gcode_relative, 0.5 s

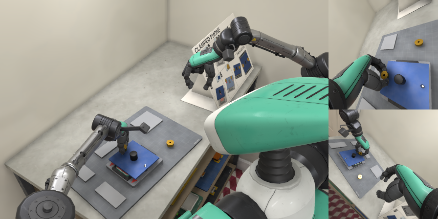R 467 -160 251, 1 0 -100, 84 54 1, 34, tips 15 22 124, 24 71 125, 6 72 125, -10 41 66, -21 39 60. L 559 98 63, 0 1 -100, -77 64 0, 21, tips 15 -29 124, 24 -65 125, 6 -65 125, -10 -43 56, -22 -42 51. Base. Camera -59 425 795, 59 -49 -64, -65 -76 -1

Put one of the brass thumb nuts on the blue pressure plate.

T1 G91 G1 X0.0 Y0.0 Z0.0 A0.0 B0.0 C0.0 S33.9
T2 G91 G1 X1.8 Y0.6 Z-0.1 A0.1 B-0.1 C-50.7 S6.0
T2 M100 (thumb) 0.2 -1.2 0.0
